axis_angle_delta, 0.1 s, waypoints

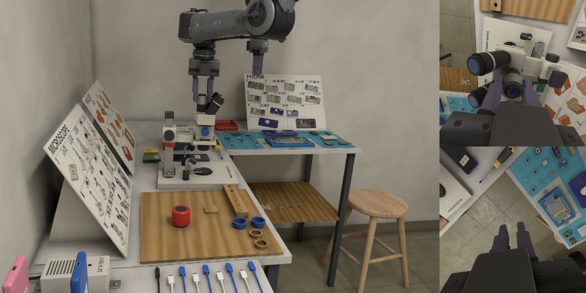R 300 -300 335, 0 0 -100, 0 -100 0, 17. L 394 31 277, 1 1 -100, 89 46 2, 35. Base. Camera -65 1187 515, 30 -90 -31, -94 -33 5

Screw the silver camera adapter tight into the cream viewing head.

right position: 0.0 0.0 0.0
left position: 0.0 0.0 0.0; rotation: -0.16 -0.77 0.62 0.5; gripper: 4.1
base: 0.0 0.0 0.1
